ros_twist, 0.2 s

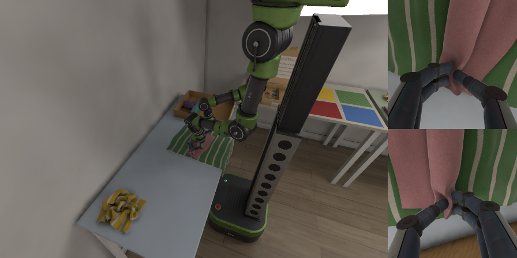R 366 -94 842, 24 0 -97, 97 0 24, 2, tips 0 -14 146, 12 6 147, -12 4 148. L 378 91 842, 25 0 -97, -97 0 -25, 1, tips 0 9 143, 12 -8 145, -12 -9 145. Base. Camera 74 888 1760, 27 -70 -66, -93 -36 0

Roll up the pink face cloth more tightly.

right_twist: {linear: {x: -0.004, y: 0.000, z: 0.027}, angular: {x: -0.03, y: -0.73, z: 0.01}}
right_gripper: {position: 0.000}
right_thumb: {thumb_x: 0.000, thumb_y: 0.000, thumb_z: 0.000}
right_index: {index_x: 0.000, index_y: 0.000, index_z: 0.000}
right_middle: {middle_x: 0.000, middle_y: 0.000, middle_z: 0.000}
left_twist: {linear: {x: -0.004, y: 0.001, z: 0.030}, angular: {x: -0.01, y: -0.68, z: 0.01}}
left_gripper: {position: 0.000}
left_thumb: {thumb_x: 0.000, thumb_y: 0.000, thumb_z: 0.000}
left_index: {index_x: 0.000, index_y: 0.000, index_z: 0.000}
left_middle: {middle_x: 0.000, middle_y: 0.000, middle_z: 0.000}
cmd_vel: {linear: {x: 0.000, y: 0.000}, angular: {z: 0.00}}
